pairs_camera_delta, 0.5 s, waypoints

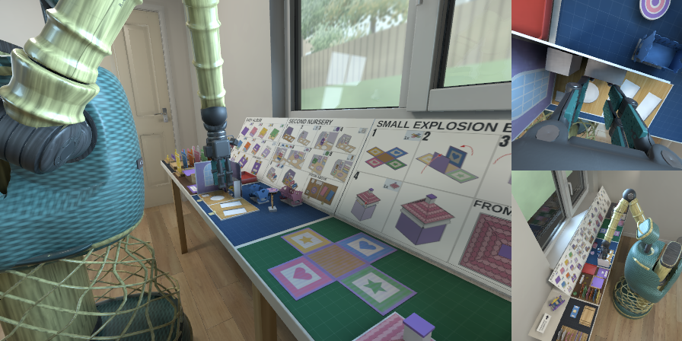R -116 35 846, 9 96 27, 48 19 -86, 36. Camera 304, -5 -97 -24

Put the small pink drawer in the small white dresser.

position x=+0 y=+0 z=+0 rotation rx=+0.0 ry=+0.0 rz=+0.0 grip=+10
